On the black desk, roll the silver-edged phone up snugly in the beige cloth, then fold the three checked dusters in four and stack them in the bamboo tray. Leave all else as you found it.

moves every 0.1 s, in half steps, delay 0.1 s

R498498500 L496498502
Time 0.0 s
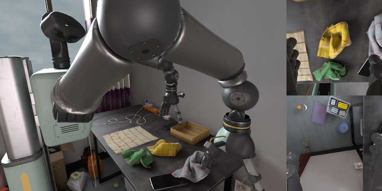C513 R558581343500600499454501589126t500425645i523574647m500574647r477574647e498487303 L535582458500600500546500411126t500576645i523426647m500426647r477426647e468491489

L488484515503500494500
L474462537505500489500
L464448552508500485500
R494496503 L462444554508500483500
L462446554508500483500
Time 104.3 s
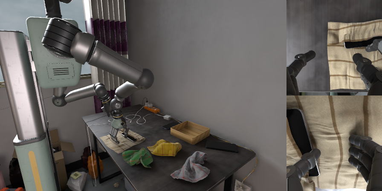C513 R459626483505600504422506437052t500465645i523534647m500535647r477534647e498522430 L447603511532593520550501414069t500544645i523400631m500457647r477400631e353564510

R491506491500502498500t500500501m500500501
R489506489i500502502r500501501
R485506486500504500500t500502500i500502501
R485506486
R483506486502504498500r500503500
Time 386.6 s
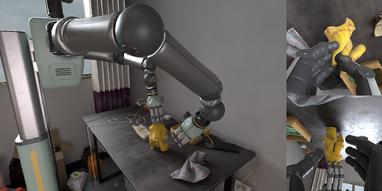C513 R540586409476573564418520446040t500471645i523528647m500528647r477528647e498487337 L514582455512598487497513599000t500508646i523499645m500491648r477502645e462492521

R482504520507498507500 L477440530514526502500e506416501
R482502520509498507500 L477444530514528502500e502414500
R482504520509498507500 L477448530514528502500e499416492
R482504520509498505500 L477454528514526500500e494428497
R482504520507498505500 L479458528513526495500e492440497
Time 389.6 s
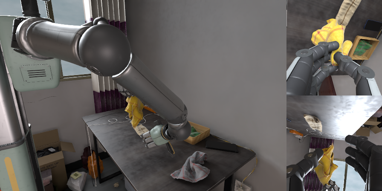C513 R503589415462552576418518446040t500470645i523528647m500528647r477528646e479496332 L475549466526596515564472571000t500508645i523499645m500491648r477502645e432448517

hold
hold
R494496499
hold
hold
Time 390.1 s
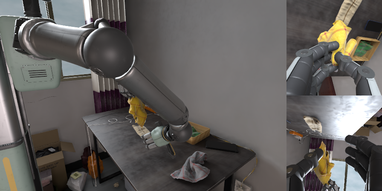C513 R506590417461552576418517446040t500470645i523528647m500528647r477528646e480495332 L478550468525596514565473571000t500508645i523499645m500491648r477503645e432448517

hold
hold
hold
hold
hold
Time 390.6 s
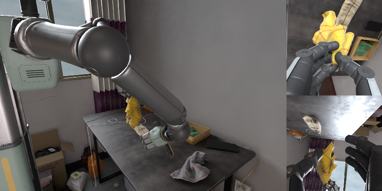C513 R505590416461552576418517446040t500470645i523528647m500528647r477528646e480496332 L478550468525596514565473571000t500508645i523499645m500491648r477503645e432448517

hold
hold
hold
hold
hold
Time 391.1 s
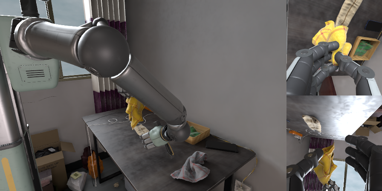C513 R505590416461552576418517446040t500470645i523528647m500528647r477528646e480495332 L477550467525596514565473571000t500508645i523499645m500491648r477503645e432448517

hold
hold
hold
hold
hold
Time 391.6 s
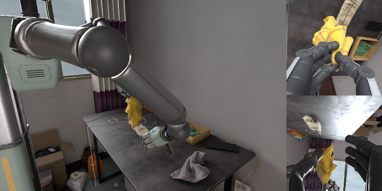C513 R505590416461552576418517446040t500470645i523528647m500528647r477528646e480495332 L477550467525596514565473571000t500508645i523499645m500491648r477503645e432448517

hold
hold
hold
hold
hold
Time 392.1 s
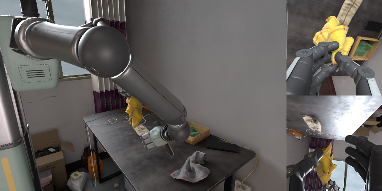C513 R505590416461552576418517446040t500470645i523528647m500528647r477528646e480495332 L477550467525596514565473571000t500508645i523499645m500491648r477503645e432448517

hold
hold
hold
hold
hold
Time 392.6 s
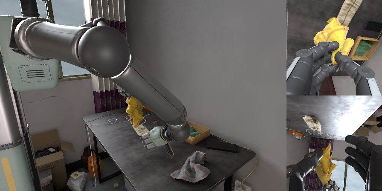C513 R505590416461552576418517446040t500470645i523528647m500528647r477528646e480495332 L477550467525596514565473571000t500508645i523499645m500491648r477503645e432448517

hold
hold
hold
hold
hold
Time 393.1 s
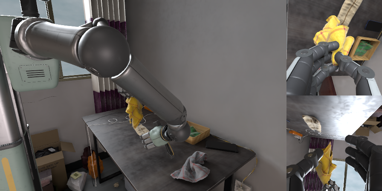C513 R505590416461552576418517446040t500470645i523528647m500528647r477528646e480495332 L477550467525596514565473571000t500508645i523499645m500491648r477503645e432448517

hold
hold
hold
hold
hold
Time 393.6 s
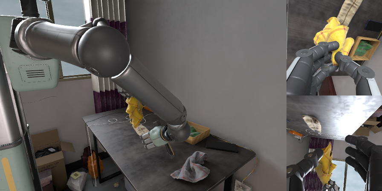C513 R505590416461552576418517446040t500470645i523528647m500528647r477528646e480495332 L477550467525596514565473571000t500508645i523499645m500491648r477503645e432448517

hold
hold
hold
hold
hold
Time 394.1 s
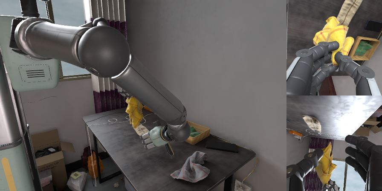C513 R505590416461552576418517446040t500470645i523528647m500528647r477528646e480495332 L477550467525596514565473571000t500508645i523499645m500491648r477503645e432448517

hold
hold
hold
hold
hold
hold
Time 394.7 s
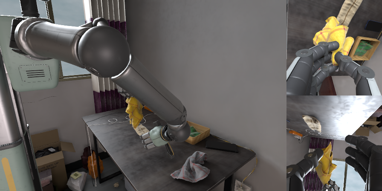C513 R505590416461552576418517446040t500470645i523528647m500528647r477528646e480495332 L477550467525596514565473571000t500508645i523499645m500491648r477503645e432448517

R496496504502502502500t500501500i500499500m500499500 L496496502498496500500e498494496
R495494507504504502500 L496492502498492500500e496488496
R493492511506506505500t500505499i500498500m500498500r500498500 L496490502496490498500e494484497
R492490515505508507500t500500501i500499500m500499500r500501500 L498488504494486497500e492484501
R490488519507510509500t500503500i500498500m500498500r500498500 L497484506492482497500
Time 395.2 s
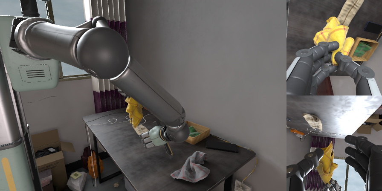C513 R504589418462549579415516449037t500472644i523527647m500527647r477527646e479497331 L477548468525596514560474576000t500508645i523499645m500491648r477503645e431444516

R487488523511512511500t500499500i500499500m500499500r500499500 L495482506490478497500
R485488526513514513500 L495480506488474497500
R485488528512516515500 L496480504488472497500
R485488526512518515500 L495478506488472497500
R483488526514518516500 L495478506488470497500
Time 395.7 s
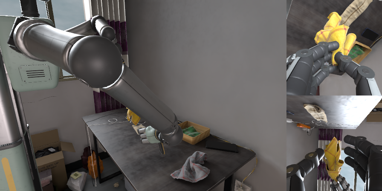C513 R501586425467536587408510462036t500472645i523526647m500526647r477527646e475502328 L477544469525596510540480590000t500508645i523499645m500491648r477503645e428444522

R483490528514516516500 L495478506488470497500
R483494528515516514500t500501500i500499500m500499500r500499500 L496480504488472497500
R483496526515514512500t500502500 L495482506488472497500
R483498526517510510500t500505499i500497500m500497500r500498500 L495482506488470497500e490496515
R483498526519508506500t500500501i500499500m500499500r500501500 L496482504488470497500
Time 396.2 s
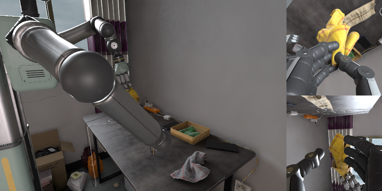C513 R498584432477520595403501476035t500473645i523525646m500525646r477526646e471510327 L476538470526596506512490599000t500507645i523499645m500491648r477503645e425443527

R481500526520506504500t500500501r500499500 L496482504488472497500
R481500526520504504500i500501500m500501500 L495482506488472497500e487488511
R481500528522504504500 L495482506488470497500e483476506
R481500526522504504500 L494484503488472497500e487484509
R479500526522504504500 L494484503488472497500e490496513
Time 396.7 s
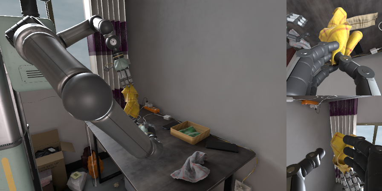C513 R493584439480500598402500480034t500473645i523525646m500525646r477525646e468522332 L476534471528596503484502599000t500507645i523499645m500491648r477503645e422440529

R481500524520504502500 L496484504488474497500e492502515
R483500522518504502500 L497486506490476497500e492502513
R486500519514502504500 L496490504492480497500
R486500515512502503500 L496490502492484499500
R491498509510502501500 L496492502494488499500
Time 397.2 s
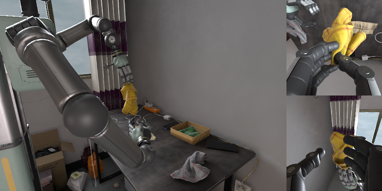C513 R489584445483482597401500483034t500473645i523525646m500525646r477525646e464532337 L476530471530595500462512591000t500507645i523499645m500491648r477503645e419440533

R491498507506502501500 L496494502496490498500
hold
hold
R498498502 L498500502
hold
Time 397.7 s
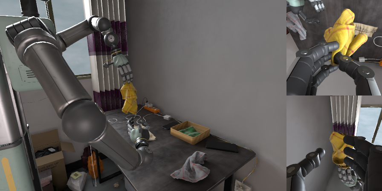C513 R488584446484480597401500484034t500473645i523525646m500525646r477525646e463534338 L475530471531595500458514589000t500507645i523499645m500491648r477503645e419440533

hold
hold
L496498502
L494498501
hold
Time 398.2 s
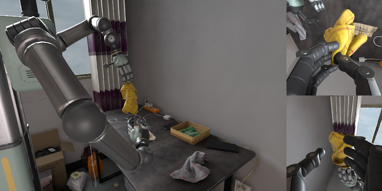C513 R488584446484480597401500484034t500473645i523525646m500525646r477525646e463534338 L475530472531595500458514590000t500507645i523499645m500491648r477503645e419440533

hold
hold
hold
hold
hold
